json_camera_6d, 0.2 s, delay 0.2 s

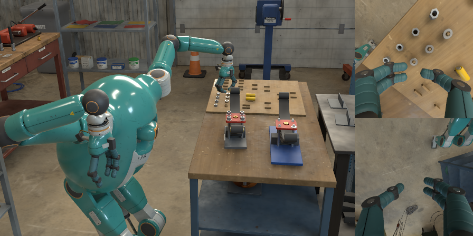R -210 171 1225, 3 91 41, 42 -39 82, 40, tips 0 -29 145, 12 28 146, -12 28 146. L 262 -141 2257, 3 91 42, 82 -27 51, 24, tips 0 21 130, 12 -20 131, -12 -20 131. Base. Camera 886, -4 -91 -41
{"right": {"position": [-0.210, 0.171, 1.225], "rotation": [-0.909, -0.144, 0.392, 0.416, -0.390, 0.821], "gripper": 0.040, "thumb": [0.000, -0.029, 0.145], "index": [0.012, 0.028, 0.146], "middle": [-0.012, 0.028, 0.146]}, "left": {"position": [0.262, -0.141, 2.257], "rotation": [-0.578, -0.324, 0.749, 0.816, -0.266, 0.514], "gripper": 0.024, "thumb": [0.000, 0.021, 0.130], "index": [0.012, -0.020, 0.131], "middle": [-0.012, -0.020, 0.131]}, "base": [0.000, 0.000, 0.000]}

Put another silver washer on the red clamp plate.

{"right": {"position": [-0.210, 0.171, 1.225], "rotation": [-0.909, -0.145, 0.392, 0.416, -0.390, 0.822], "gripper": 0.041, "thumb": [0.000, -0.029, 0.145], "index": [0.012, 0.028, 0.146], "middle": [-0.012, 0.027, 0.146]}, "left": {"position": [0.262, -0.127, 2.264], "rotation": [-0.578, -0.331, 0.746, 0.816, -0.271, 0.512], "gripper": 0.024, "thumb": [0.000, 0.021, 0.130], "index": [0.012, -0.020, 0.131], "middle": [-0.012, -0.020, 0.131]}, "base": [0.000, 0.000, 0.000]}
